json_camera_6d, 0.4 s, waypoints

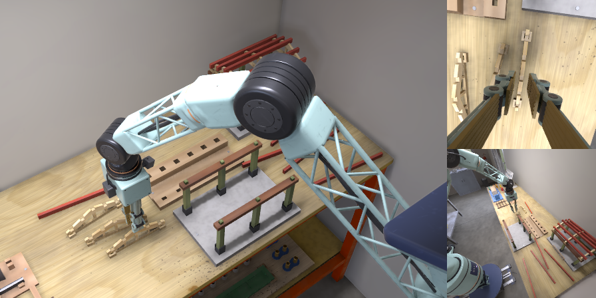R -255 204 1539, -2 66 75, 58 62 -53, 24. Base. Camera 1379, 3 -66 -75
{"arm": {"position": [-0.255, 0.204, 1.539], "rotation": [0.813, -0.424, 0.398, 0.581, 0.620, -0.527], "gripper": 0.024}, "base": [0.000, 0.000, 0.000]}

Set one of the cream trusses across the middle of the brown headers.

{"arm": {"position": [-0.258, 0.234, 1.571], "rotation": [0.813, -0.421, 0.402, 0.581, 0.622, -0.525], "gripper": 0.024}, "base": [0.000, 0.000, 0.000]}
